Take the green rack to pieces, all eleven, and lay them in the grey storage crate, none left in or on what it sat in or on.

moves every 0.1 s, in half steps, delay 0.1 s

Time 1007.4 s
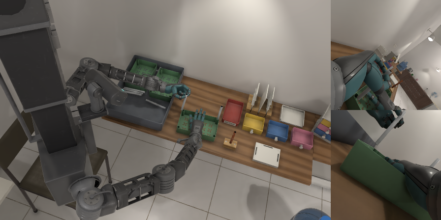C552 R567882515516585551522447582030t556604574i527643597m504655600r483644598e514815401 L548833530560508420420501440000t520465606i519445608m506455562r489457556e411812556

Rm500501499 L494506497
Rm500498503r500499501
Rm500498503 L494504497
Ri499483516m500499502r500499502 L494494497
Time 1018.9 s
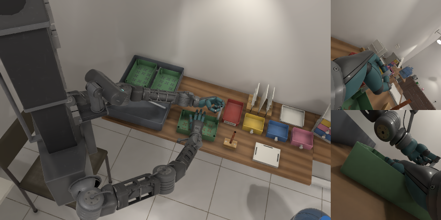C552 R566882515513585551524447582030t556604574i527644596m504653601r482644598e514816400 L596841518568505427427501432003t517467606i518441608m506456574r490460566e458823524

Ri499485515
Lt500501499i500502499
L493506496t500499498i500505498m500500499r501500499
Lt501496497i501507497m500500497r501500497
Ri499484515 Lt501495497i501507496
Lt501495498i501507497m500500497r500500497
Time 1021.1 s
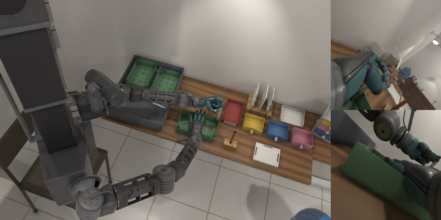C552 R566882515513585551524447581030t556604574i527643597m504654601r482646597e514816400 L596840517568505427427506432000t515463605i519443608m507455563r490457556e457825524

Ri499484515 L507498507487500515500t506486492
Rm500499501 L500500500496500507500
Rr501494507 L490500493506500494500
Ri499484515r501493507 L482502487511500489500
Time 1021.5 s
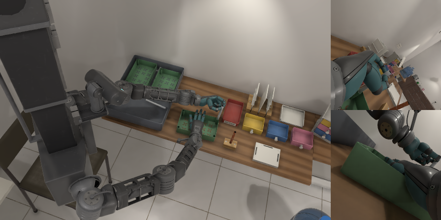C552 R566882515513585551524447581030t556604574i527643597m504654602r482647596e514816400 L598839518568505427427496432000t515463605i519443608m507455563r490457556e459820524

L480502486513500487500
Rr500494506 L489502491507500496500
Rr500493506 L500502500496500507500
L503500503491500508500
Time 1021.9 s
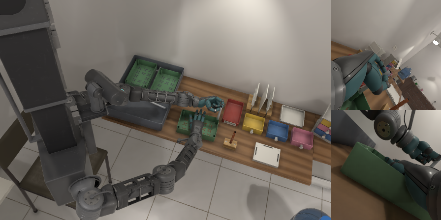C552 R566882515513585551524447581030t556604574i527644597m504653602r482645597e514816400 L595839516568505427427506432000t516463605i519443608m507455563r490457556e456825525

Rr501493507
Rr501495505
Rr500496505
Rr500495506
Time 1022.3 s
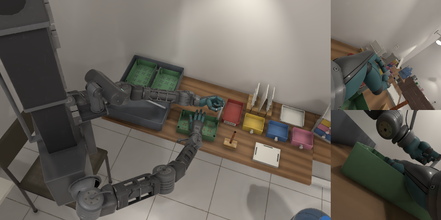C552 R566882515513585551524447582030t556604574i527644597m504653602r483643598e514816400 L597839517568505427427501432000t516463605i519443608m507455563r490457556e458822525

Ri499483515 L494502497t505487493
L493500496
L493498496
L493496496
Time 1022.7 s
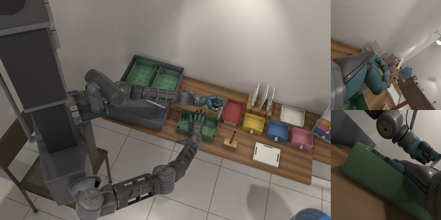C552 R566882515513585551524447581029t556604574i527643597m504653602r482644598e514816400 L596838517568505427427501432000t516463605i519443608m507455563r490457556e457822525

L496494496
L496492496
Ri500485514r501495506 L494492494t506487494i502513491
L494490494
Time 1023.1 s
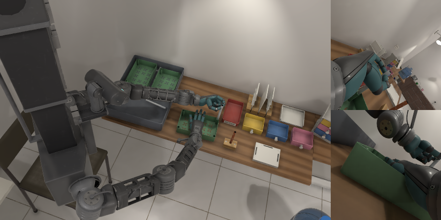C552 R566882515513585551524447581029t556604574i527643597m504653602r482644598e514816400 L596837517568505427427501432000t516463605i519443608m507455563r490457556e457822525

Rm500499501 L496490496
L493504499
Ri499485514r500494506 L490500499t502487493i502513492
L492498497t499490495i501509496r500499499
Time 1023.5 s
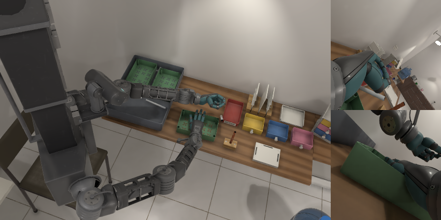C552 R566882515513585551524447581029t556604574i527643597m505653602r483645597e514816400 L597834517568505427427501432000t521459604i520448605m507455563r490457556e457820526

L493502496t497503502i499498503m500501502r500500502
Rm499500501 Lt497499502i500501503m500501511r500503510
Lt498500500i500500501
Ri498485514r499495506 Lt500492496i501507496m500500505r500501504
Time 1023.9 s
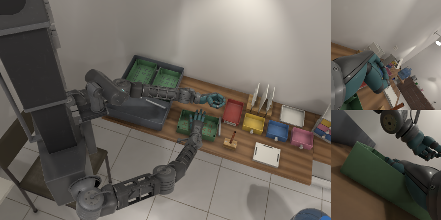C552 R566882515513585551524447581030t556604574i527643597m504655601r483644598e514816400 L597833517568505427427501432000t518460607i519448608m507457570r490459562e457820527

R493504496500500500500m500497503 L493504496t501487492i502512492m500500497r500499498
Rm500496505 Lt502486492i503512492m500500497r500500497
R493512496m500499501r500496504 Lm500500497r500500497
Ri500489509m500501499r500501499 Lt502487492m500500497r500500497
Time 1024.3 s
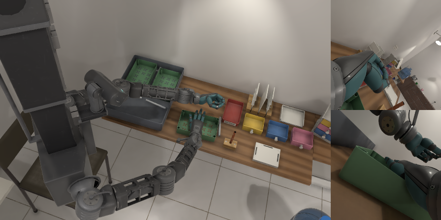C552 R566880515513584552524446581026t556604574i525638602m504652604r482641602e515816400 L596834517568505427427501432000t518459606i519449607m507456570r490460562e457820527

Rm500503497r501501498 Lt502488491i503511492
Ri500491508m500502497r501502498 Lt501492494i502507495m500500497r500499497
Ri500493507m500502497r501502497 Lt500497497i501502498m500500497
R492516497i500493506m501500500r500503497 L497504500501498501500t500499498i501500499m500500498r500500499
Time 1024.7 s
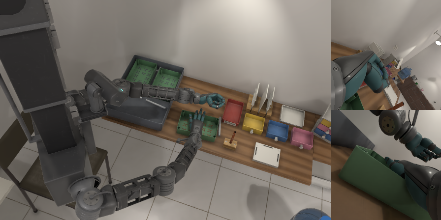C552 R566880515513584553524446580027t556604574i526638603m504654602r482643600e515816399 L596833517568505427427501432000t518459606i519449607m507456566r490459559e457819527

R484514498i500493506 L493502504506498503500t500506501i500493501m500500502r500501503
R473514501m500499501 L487500510513494507500t500513501i499486502m499501507r500501506
R460514505i502495505 L480498517521490510500t500514502i498485501m499501508r500501506
R453514507i502496504 L476496521527488513500i498490500m500500506r500500505
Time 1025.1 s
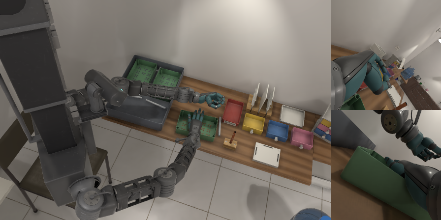C552 R563881515513584552524446580027t556604574i525639602m504653602r482645597e515817398 L595833519570513430429503429004t518467606i519439608m506457570r490460562e455818530

R452514508i502496504 L474496522530488516500t500503500i499497500m500499503
R453512510i503496504 L476496524530486516500
R452512508i503496503 L476496524530486516500i500501500
R459502507i503497503 L474498522531486517500
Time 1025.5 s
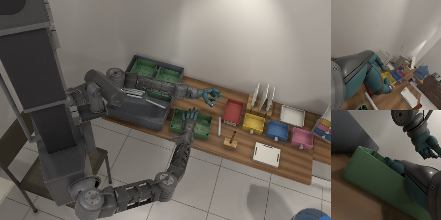C552 R555881517513584552525447581028t556604574i526641600m504653602r482645597e516821394 L590833525574534443436512424013t518473606i518433608m506457574r490460566e449811538

R472484503494498500500i502498502 L474498522531486517500
R486464500493496499500 L477498522530486516500t500499500i500501500e487446513
R497446500493496499500i500501499 L480494522530486516500
R502446487493496499500i499504496 L480494522530486516500
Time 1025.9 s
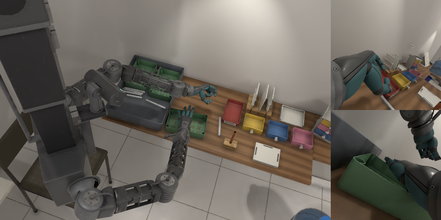C552 R550876518513586549523449583027t556604574i528639601m504653602r482645597e517818393 L584833530574555461442523422012t518473606i518434608m506456574r490460566e446800542

R499456467494496500500 L477498522528488517500
R495472438i499503497 L476502521528490517500
R491486414 L479502521528494517500
R490494398 L480504522524500519500
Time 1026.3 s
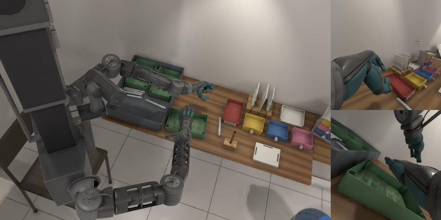C552 R549867509512587547521451585029t556604574i527644597m504653602r482645597e522808385 L579834537569570481446533423012t518472606i518434608m506456574r490460566e445792543

R490494395 L481506524522506520500e492464500
R494492397 L481510527520512520500e492464500
R502488400499500501500 L480512528518518521500
R515482404 L480512528515524524500
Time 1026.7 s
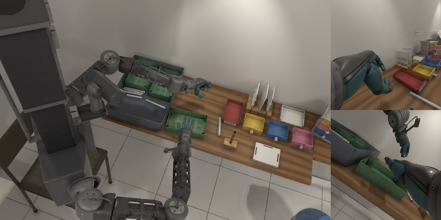C552 R547865486512587547521451585030t556604574i527644597m504653602r482645597e525810361 L575836542557581490436537432012t518472606i518434608m506456574r490460566e444785543

R528480408 L480514528513526524500
R542474414 L480512528514526523500e497478497
R554468418 L480514528514524523500e497494500
R560464421499500501500 L480514528514524523500e499508504
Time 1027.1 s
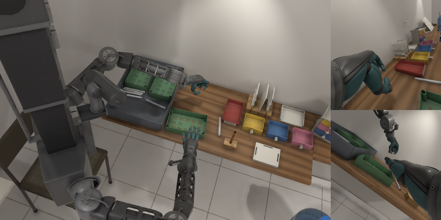C552 R554859466512587547521451585030t556604574i527644597m504653602r482645597e524800344 L569839549540591490419530450012t518472606i518434608m506456574r490460566e442779543

R566462421 L480514528514526523500e499520507
R563464427 L480516528513528524500
R554470435 L479518527514526526500
R539478451 L480516525514526523500
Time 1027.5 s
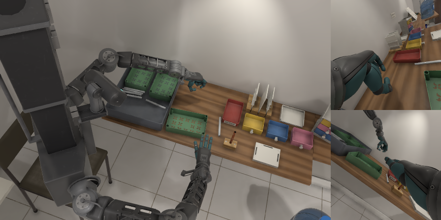C552 R567851450512587547521451585030t556604574i527644597m504653602r482645597e521780338 L565842555522597493407519469012t518472606i518434608m506456574r490460566e442783544

R526486469e493480493 L481516524513526521500
R513494485e497494494 L484514521510520518500
R506498494e499498499 L489508514508514514500
L493504507506508509500
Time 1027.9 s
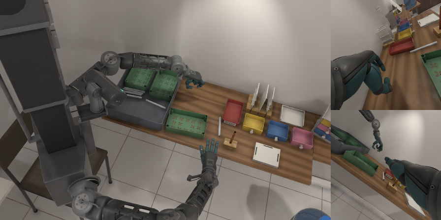C552 R571849444512587547521451585030t556604574i527644597m504653602r482645597e519775337 L560845560507600499401507486012t518472606i518434608m506456574r490460566e444787543

hold
hold
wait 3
L504498501
L506496503
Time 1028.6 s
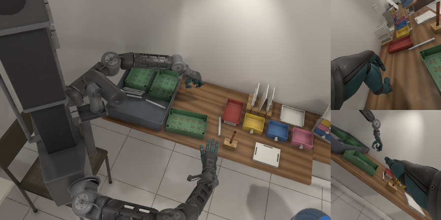C552 R571849444512587547521452585030t556604574i527644597m504653602r482645597e519775337 L560846560505600500401505488012t518472606i518434608m506456574r490460566e445787542

L506498503
hold
hold
hold
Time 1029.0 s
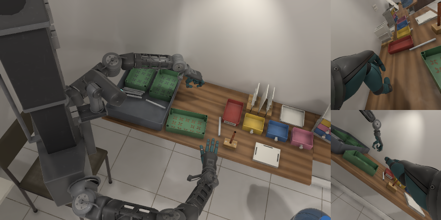C552 R571849445512587547521452585030t556604574i527644597m504653602r482645597e519775337 L561845561505600500401505488012t518472606i518434608m506456574r490460566e446788542

B500500496
B500500485
B500500468
B500500451
B500500440
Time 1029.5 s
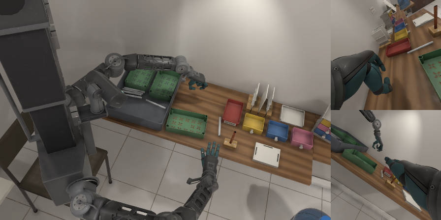C552 R572849438514587547525451584030t556604574i527644597m504653602r482645597e515775332 L567845554505600500400505493012t518472606i518434608m506456574r490460566e452788540

B500500436
B500500438
B500500445
B500500458
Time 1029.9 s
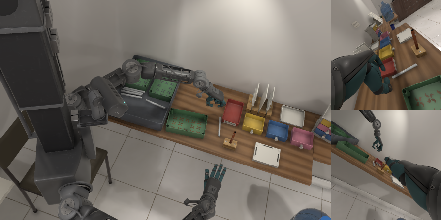C552 R574849407522587543540451578030t556604574i527644597m504653602r482645597e498775314 L590845522505600499401505511012t518472606i518434608m506456574r490460566e474788530

B500500475
hold
hold
hold
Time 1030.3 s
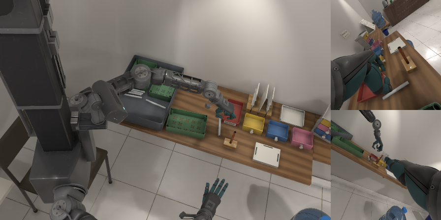C552 R572849393526587541546451574030t556604574i527644597m504653602r482645597e489775307 L599845506505600499402505520012t518472606i518434608m506456574r490460566e484788524

hold
hold
hold
hold
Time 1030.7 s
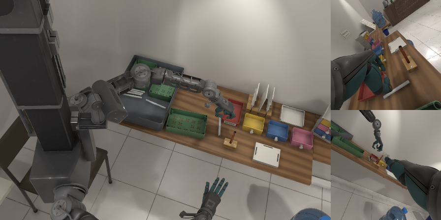C552 R572849393526587541546452574030t556604574i527644597m504653602r482645597e489775307 L598845507505600499402505519012t518472606i518434608m506456574r490460566e484788525

L500510504
L501524507500498500500
L502544514500496500500
L502558519500494500500
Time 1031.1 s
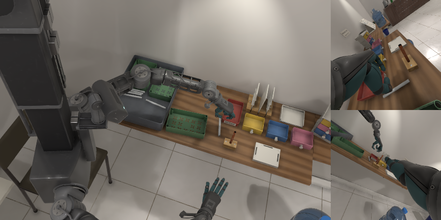C552 R572849393526587541546452574030t556604574i527644597m504653602r482645597e489775307 L598848508505600499402505519012t518472606i518434608m506456574r490460566e484789525

L502566521500494500500
L502566517501496498500
L501562512
L500554504500498500500
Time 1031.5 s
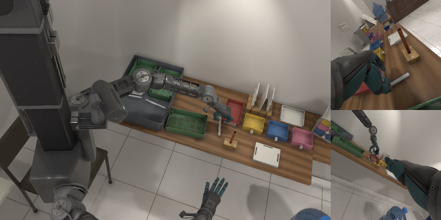C552 R572849393526587541546452574030t556604574i527644597m504653602r482645597e489775307 L599861512505600499401505515012t518472606i518434608m506456574r490460566e485796524

L501550503e505520487
L502544501
L500534500
L500520500
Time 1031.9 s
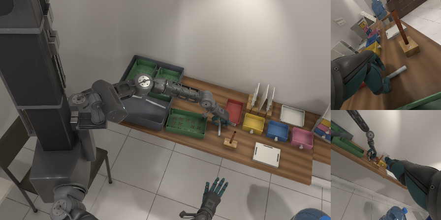C552 R572849393526587541546452574030t556604574i527644597m504653602r482645597e489775307 L599873513505600499401505514012t518472606i518434608m506456574r490460566e486802521

L499510502
hold
hold
hold
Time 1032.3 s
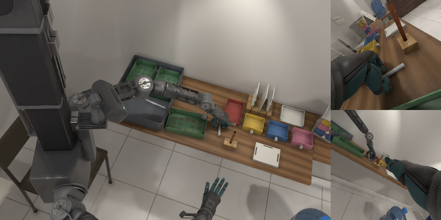C552 R572849393526587541546452574030t556604574i527644597m504653602r482645597e489775307 L599875513505600499401505514012t518472606i518434608m506456574r490460566e486803521

L500500500
L500502500
L500504500
L500504500
L500504500
hold
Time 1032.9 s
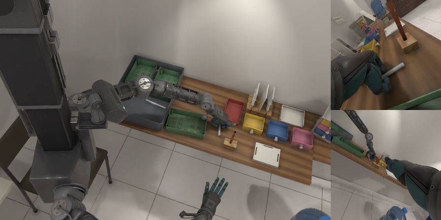C552 R572849393526587541546452574030t556604574i527644597m504653602r482645597e489775307 L599876513505600499401505514012t518472606i518434608m506456574r490460566e486804521

L500504500
L502504501
Lt500496500i500505500
L500502500
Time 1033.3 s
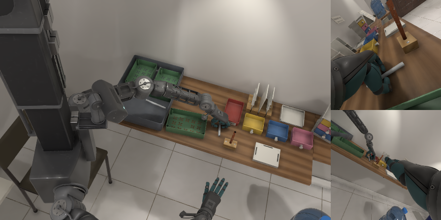C552 R572849393526587541546452574030t556604574i527644597m504653602r482645597e489775307 L599876513505600499401505514012t518472606i518434608m506456574r490460566e486804520

Lt500496500i501505500
Li501505500
Lt500498500i501505500
Lt500502500i500505500
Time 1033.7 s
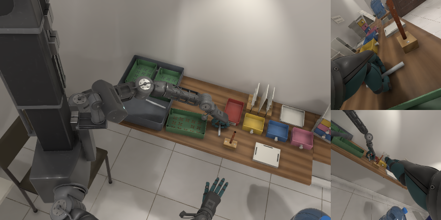C552 R572849393526587541546452574030t556604574i527644597m504653602r482645597e489775307 L599877513505600499401505514005t518468606i519440608m506456574r490460566e487804520

Lt500504500i500505500
Lt500500499i500501499
L500502500t500496499i500502498m500500498r500500499
L500504500t501493498i501503497m500500497r500500497
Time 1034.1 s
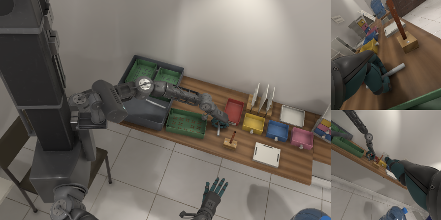C552 R572849393526587541546452574030t556604574i527644597m504653602r482645597e489775307 L599877513505600499401505514004t518470606i519445608m506457574r490460566e487804520

L501504498t500495498m500500497
L501504498i501504498m500500497r500500497
Lt500497499m500500497r500500497
L498504499m500500497
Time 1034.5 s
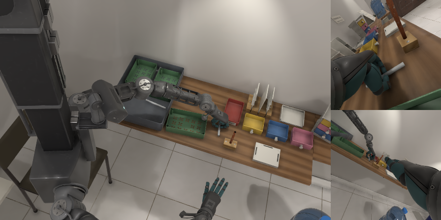C552 R572849393526587541546451574030t556604574i527644597m504653602r482645597e489775307 L599877513505600499401505514000t518466605i519444607m506456571r490460563e487805520

Lm500500497r500500497
hold
Lm500500497r500499497
hold
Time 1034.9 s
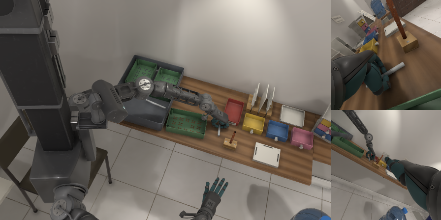C552 R572849393526587541546451574030t556604574i527644597m504653602r482645597e489775307 L599877513505600499401505514000t518465605i519444607m506456567r490459559e487805520

Lm500500497r500499498
hold
Lm500499498r500499499
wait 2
L500500500t500497499i501506497r500499499
L500498500i501507497
L500492500t500496499
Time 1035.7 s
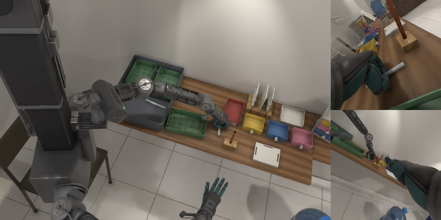C552 R572849393526587541546451574030t556604574i527644597m504653602r482645597e489775307 L599877513505600499401505514001t518465605i519444608m506455563r490457556e487805520

L500482500
L500472500t500496498
L500462500
L500438500
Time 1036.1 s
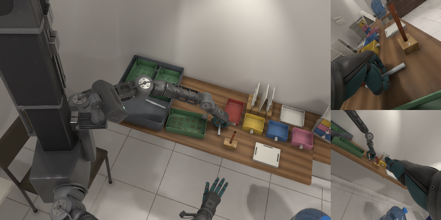C552 R572849393526587541546452574030t556604574i527644597m504653602r482645597e489775307 L599874513505600499401505514001t518466606i519444608m506455563r490457556e486803521

L500414500
L500402500e491444513
L500408500
L501432498
